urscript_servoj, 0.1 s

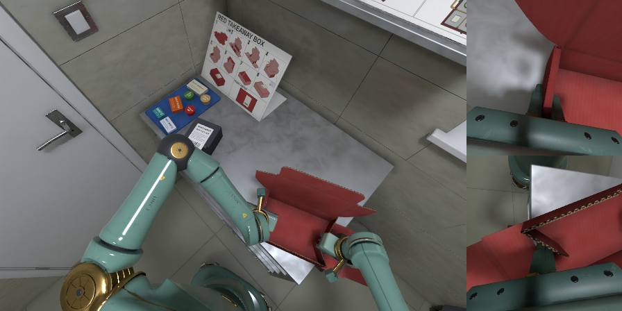R joints 49 43 -43 116 114 -126 100, 430 -189 879, -2 21 -98, 0 98 21, 0. L joints 109 9 -123 117 81 -87 150, 455 40 874, 51 6 -86, 11 -99 -1, 9. Torso joints 290. Base. Camera 253 7 1670, 38 26 -89, 51 -86 -4
servoj([0.8588, 0.7470, -0.7567, 2.0285, 1.9892, -2.1999, 1.7442]) # right
rq_move(255) # right
servoj([1.9102, 0.1638, -2.1401, 2.0375, 1.4158, -1.5248, 2.6181]) # left
rq_move(234) # left
set_torso([0.290])
set_base([0.000, 0.000, 0.0000])

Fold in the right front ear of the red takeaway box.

servoj([0.8542, 0.7189, -0.7981, 2.1043, 1.9729, -2.2119, 1.7785]) # right
rq_move(254) # right
servoj([1.9042, 0.1556, -2.1503, 2.0366, 1.3947, -1.5349, 2.6366]) # left
rq_move(255) # left
set_base([0.000, 0.000, -0.0003])
